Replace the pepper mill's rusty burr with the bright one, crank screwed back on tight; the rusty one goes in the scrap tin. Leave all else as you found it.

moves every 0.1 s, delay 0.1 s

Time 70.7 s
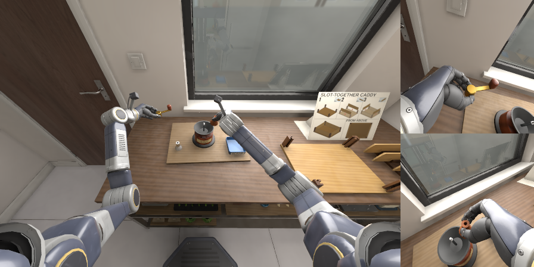C546 R523613387450567555574500568014t515530624i523558626m506561625r490542556l478541551e581610290 L442611394568564536547500412020t515472624i521436626m504438625r488443622l472441609e435619286 E500546

R536523487500507500500e508518471
R533528488499507500500e504517473
R531531489499507499500e501515474
R527531490498506498500e500513476
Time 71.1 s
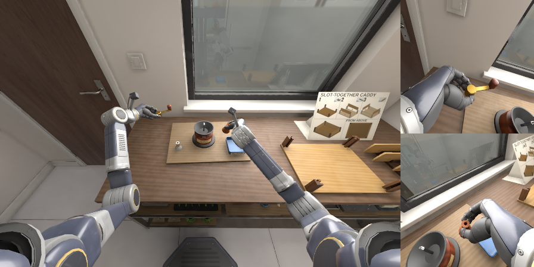C546 R540624382456567560581501558014t515530624i523558626m506561625r490542556l478541551e585618277 L442611394568564536547500412020t515472624i521436626m504438625r488443622l472441609e435619286 E500546

R524528491498505499500e498510480
R519522492499504499500e498508484
R514515494499503499500
R508509496
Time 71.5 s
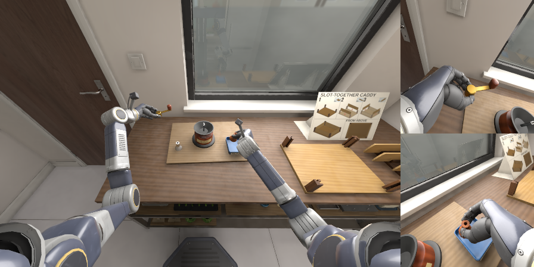C546 R551636379463569562586500552014t515530624i523558626m506561625r490542556l478541551e584623267 L442611394568564536547500412020t515472624i521436626m504438625r488443622l472441609e435619286 E500546

R504503498
hold
hold
hold
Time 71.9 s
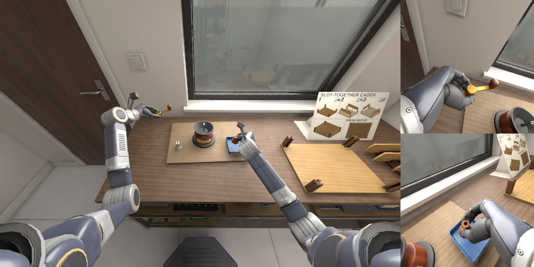C546 R553639378464570562586500551014t515530624i523558626m506561625r490542556l478541551e584624265 L442611394568564536547500412020t515472624i521436626m504438625r488443622l472441609e435619286 E500546

R500507498
R500516498
R500519497
R500518497
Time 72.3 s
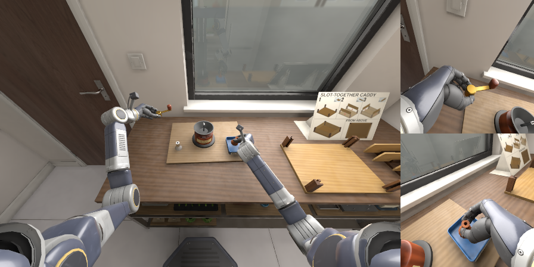C546 R553644378464570562586500551014t515530624i523558626m506561625r490542556l478541551e583625264 L442611394568564536547500412020t515472624i521436626m504438625r488443622l472441609e435619286 E500546

R500514498
R500510498t501511497i499493498m500495498r500501500l500501500e500500499 Lt504478493m500505499
Rt500504499i500498499m500498499l500501500
R501501498t500499500i500501500m500501500r500499500l500499500
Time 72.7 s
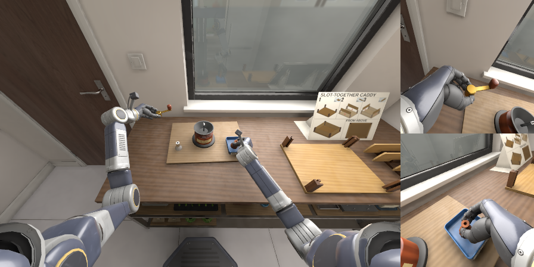C546 R553650377463570562586500551014t515530624i524559626m506561625r490542556l478542551e581627261 L442611394568564536547500412020t515472624i521436626m504437625r488443622l472441609e435619286 E500546

Rt500498500i499502500m500502500r500499500l500499500
Rt500497500i499503500m500504500
Rt500496500i500504500m500505500
Rt500489500i500515499m500512500r500500503l500500503
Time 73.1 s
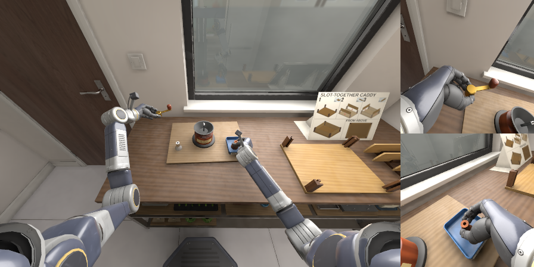C546 R553650377464570562586500551021t515527624i523562626m506564625r490542556l478541551e581627261 L442611394568564536547500412020t515472624i521436626m504438625r488443622l472441609e435619286 E500546

R500499499t500491500r500499503l501499503
Rt500494500i500510499r500499507l501498506
Ri500503500l501499505
hold
